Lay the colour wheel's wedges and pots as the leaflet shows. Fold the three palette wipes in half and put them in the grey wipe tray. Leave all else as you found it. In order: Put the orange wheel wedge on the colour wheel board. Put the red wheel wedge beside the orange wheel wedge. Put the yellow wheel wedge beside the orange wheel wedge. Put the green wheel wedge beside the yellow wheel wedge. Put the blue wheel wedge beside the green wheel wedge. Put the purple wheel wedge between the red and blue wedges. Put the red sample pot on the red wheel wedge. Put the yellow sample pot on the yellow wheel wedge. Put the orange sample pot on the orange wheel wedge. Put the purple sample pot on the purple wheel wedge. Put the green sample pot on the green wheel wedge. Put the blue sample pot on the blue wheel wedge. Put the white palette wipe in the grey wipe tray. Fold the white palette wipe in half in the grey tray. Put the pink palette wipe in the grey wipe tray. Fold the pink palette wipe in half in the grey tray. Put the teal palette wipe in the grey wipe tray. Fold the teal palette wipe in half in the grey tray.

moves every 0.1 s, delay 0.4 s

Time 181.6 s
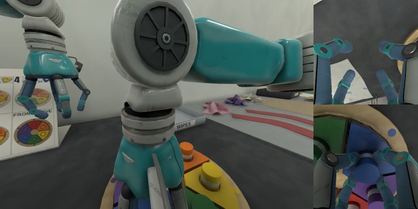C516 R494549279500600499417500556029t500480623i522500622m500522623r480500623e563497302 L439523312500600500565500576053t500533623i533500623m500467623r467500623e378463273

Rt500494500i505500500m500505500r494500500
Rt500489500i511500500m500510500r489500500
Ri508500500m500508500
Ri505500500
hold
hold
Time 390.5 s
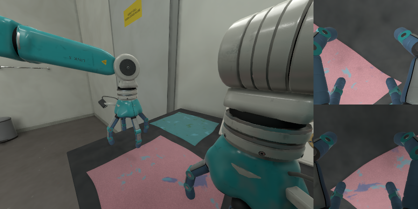C516 R522551276500600499421501562103t500442623i558500623m500558623r442500623e584472302 L474552330500600500445500583103t500558623i558500623m500442623r442500623e414482292

R500505500500482500500 L501505499500519501500
R500505500500482500500 L500504500500518501500
R501504500500483500500 L500504500500517500500
R501503500500485500500 L500504500500515500500
R500503500500488500500 L501503499500512500500
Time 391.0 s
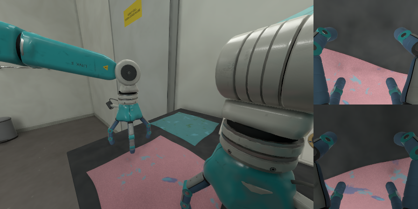C516 R522554276501600499405501532103t500442623i558500623m500558623r442500623e583473303 L474555330499600500476500597103t500558623i558500623m500442623r442500623e415484292

R500502499500492500500 L501501499500508500500
R500501499500494500500 L500500499501506500500
hold
L500499499
hold
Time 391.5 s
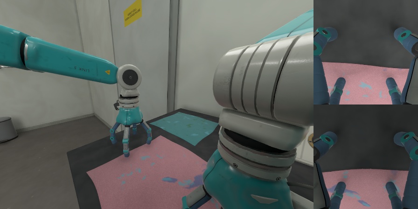C516 R522556276501600499400501508103t500442623i558500623m500558623r442500623e583473303 L474557330499600500500500600103t500558623i558500623m500442623r442500623e416485292

hold
R500499499 L500499499
R500500499 L500501499
R500501499 L500502499
R500502499 L500502500
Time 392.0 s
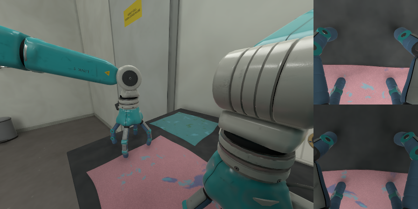C516 R522557276501600499400501504103t500442623i558500623m500558623r442500623e583473303 L474558330499600501504499600103t500558623i558500623m500442623r442500623e415485292

R500502499 L500502500
R500502499 L500502499
R500502500 L500502499
R500502500 L500502499
R500502499 L500502499
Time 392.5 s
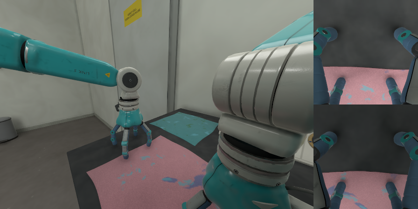C516 R522558276501600499400501504103t500442623i558500623m500558623r442500623e582474303 L474559330499600501504499600103t500558623i558500623m500442623r442500623e416486292

hold
Rm500501500 L500502499
Rr499500500 Lm500501500r500500501
L500502499500500501500
hold
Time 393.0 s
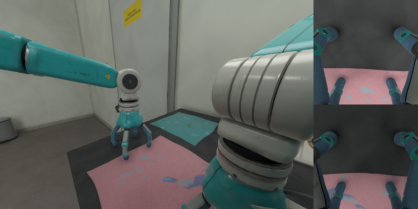C516 R522559276501600500400501504102t500442623i558500623m500558623r442500623e582475303 L474560331499600501504499600103t500558623i558500623m500442623r442500623e416487293

hold
Rm500502500
hold
hold
L500501499500500501500
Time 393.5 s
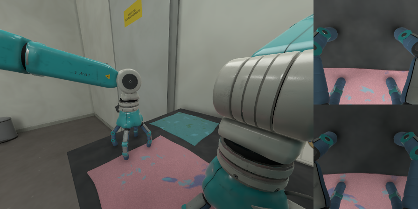C516 R522559276500600500400500504102t500442623i558500623m500558623r442500623e582475303 L474560331500600501504499600103t500558623i558500623m500442623r442500623e416487293

Rt500505500i496500500m500496500r504500500 Lt500496500i497500500m500505500r504500500
R499501500i495500500m500495500r505500500 L500501497t500495500i496500500
R498501500t500505500 L500501496i496500500m500505500r505500500
R497501500i495500500m500494500r506500500 L499501496t500497500i496500500m500506500r505500500
R496500500t500502500i495500500m500494501r506500501 L499501495i496500500m500506500r506500500
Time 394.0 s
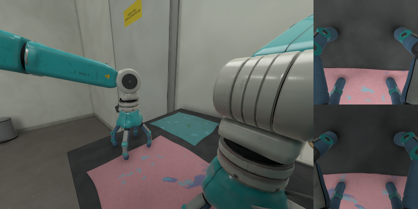C516 R522559276500600500400500504102t500442623i558500623m500558623r442500623e582475303 L474560331500600501504499600103t500558623i558500623m500442623r442500623e415487292

R496500500i495500500m500493501r506500501 L499501495i496500500m500506500
R497501500t500502500i495500500m500494501r506500501 L499501495t500498500i495500500m500506501r506500501
R497501500t500502500i495500500m500495500 L499501495t500498500i495500500m500506501r507500501
R497501500t500503500i495500500m500495500r505500500 L499501496t500497500i495500500m500506501
R496501500t500503500i495500500m500495500r505500500 L499501496t500497500i495500500m500505500
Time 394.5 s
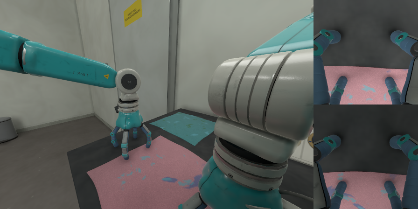C516 R521559276500600500400500504092t500447623i551500623m500553623r445500623e581475303 L474560329500600501504499600092t500553623i552500623m500448623r445500623e415487292

R496501500t500503500i495500500m500495500r505500500 L499501495t500497500i495500500m500505500r505500500
R497501500t500503500i495500500m500494500r506500500 L499502495t500497500i495500500m500505500r505500500
R497501500t500503500i495500500m500495501 L499501495t500497500i495500500m500505500r505500500
R496500500t500503500i495500500m500495501r506500501 L499501495t500497500i495500500m500505500r505500500
R496500500t500504500i495500500m500495501 L499501495t500495500i495500500m500505500r506500500
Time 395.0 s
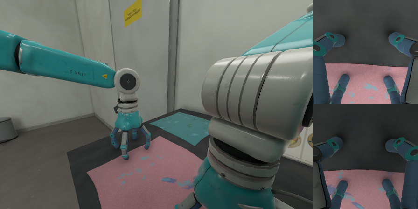C516 R519559276500600500400500504082t500451623i544500623m500547623r448500623e579475304 L474560328500600501504499600082t500549623i546500623m500454623r448500623e414487292

R497501500t500505500i495500500m500495500r505500500 L499501495t500495500i495500500m500505500
R497501500t500505500i495500500m500495500r505500500 L499501495t500495500i495500500m500505500r506500500
R496501500t500505500i495500500m500495500r505500500 L499501495t500495500i495500500m500505501
R496500500t500505500i495500500m500495500r505500500 L499501495t500495500i495500500r505500501
R496500500t500505500i495500500m500496500r505500500 L499501495t500495500i495500500m500504501r505500501
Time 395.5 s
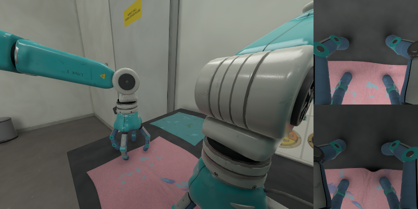C516 R517559276500600499400500504071t500456623i537500623m500540623r452500623e578476304 L474560326500600501504499600070t500544623i539500623m500460623r452500623e413486292

R496500500t500505500i495500500m500496500r505500500 L499501495t500495500i494500500m500505500r505500500
R496500500t500505500i495500500m500496501r505500501 L499502495t500495500i494500500m500505500r505500500
R496500500t500505500i495500500m500496501r505500501 L499502495t500495500i494500500m500505500r505500500
R496500500t500505500i495500500m500496501r505500501 L499501495t500495500i494500500m500505500r505500500
R496501500t500505500i495500500m500495500r505500500 L499501495t500495500i494500500m500505500r505500500
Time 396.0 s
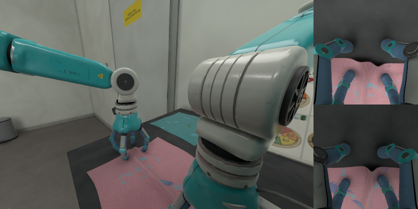C516 R516559277501600499400501504057t500463623i530500623m500534623r455500623e576476304 L474560324500600501504499600057t500537623i532500623m500467623r456500623e412486292

R496501499t500505500i495500500m500495500r505500500 L499501495t500495500i494500500m500505500r505500500
R496501499t500505500i495500500m500495500r505500500 L499501495t500495500i494500500m500505500r500500501
R496500500t500505500i495500500m500495500r505500500 L499501495t500495500i494500500m500505500r499500500
R496500500t500505500i494500500m500496500r505500500 L499501495t500495500i494500500m500505500
R496500499t500505500i494500500m500496500r505500500 L499502494t500495500i494500500m500505500
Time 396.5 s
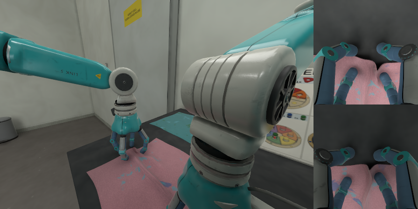C516 R514559277501600500400501504043t500471623i524500623m500527623r458500623e574476304 L474560322500600501504499600042t500529623i524500623m500473623r459500623e411486292

R496500499t500505500i494500500m500496500r505500500 L499501494t500495500i494500499m500505500
R496500499t500505500i494500500m500496501r505500500 L499501495t500495500i494500499m500504500
R496500499t500505500i494500500m500496501r505500500 L499501495t500495500i494500499m500504500
R496500499t500505500i494500499m500496500r505500500 L499501494t500495500i495500500m500504500
R496500499t500505500i493500499m500495500r505500500 L499501494t500495500i495500500m500504500
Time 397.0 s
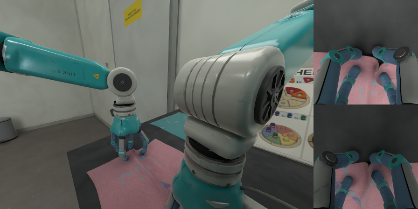C516 R512559277501600500400501505028t500479623i515500624m500520623r462500623e572476304 L474560320500600501503499600027t500521623i515500624m500481623r459500623e410486291

R496500499t500505500i493500499m500495500r505500500 L499502494t500495500i494500500m500504501
R496500499t500505500i493500499r505500500 L500502494t500495500i493500499m500505500
R497501499t500505500i496500499m500494500r505500500 L500502494t500495500i498500499m500506500
Rt500506500i498500499m500495500r505500500 Lt500494499m500501499
R498501500t500506499m500494500r505500500 L499502496t500493499
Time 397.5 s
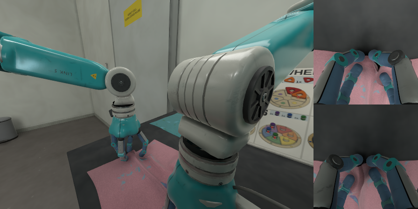C516 R511559277501600499400501504016t500486623i510500624m500515623r466500623e571477304 L474560319500600502504498600017t500514623i511500624m500484623r459500623e410486291

Rt500507499m500499500r505500500 Lt500493499
Rt500507499m500500499r505500500 Lt500494500
R500500500t500507499r505500500 Lt500494500
Rt500507499r506500500 Lt500494499
R500501499r506500500 Lt500494497i491500496m500507497r507500500
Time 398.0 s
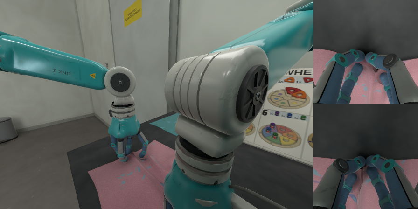C516 R509559277501600499400501504005t500491624i510500625m500510624r472500623e570477305 L474559318499600502504498600010t500508624i511500624m500485624r458500623e410486291

R500501499t500502498r507500499 L500502497t500485490i477500486m500521489r522500495
Rt500507496i490500495m500493496r508500497 Lt500479483i467500475m500531479r535500488
Rt500516490i477500486m500479488r522500490 Lt500478482i466500472m500532476r535500486
Rt500524483i468500475m500469478r531500481 Lt500477482m500532476r522500490
Rt500526479i466500470m500467473r530500479 Lt500476482i466500472m500533476r509500497
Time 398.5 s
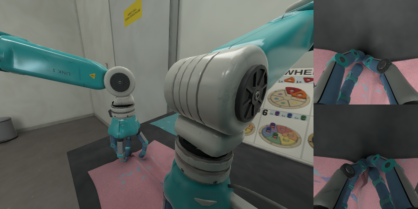C516 R509559277501600499400501504003t500497625i510500625m500513624r476500624e570477305 L474559318499600502504498600001t500501623i511500624m500487622r460500623e409486291

Rt500526480m500467474r525500482 Lr505500499
Ri467500471r523500484
Rt500525480 Lt500475481i465500472m500534475r506500498
R500499500t500524481i468500473m500469476r521500486 L500501498t500476482i466500473m500533476r505500498
R500497500t500523483i470500476m500470479r519500488 L501499498t500477483i467500475m500532478r503500499
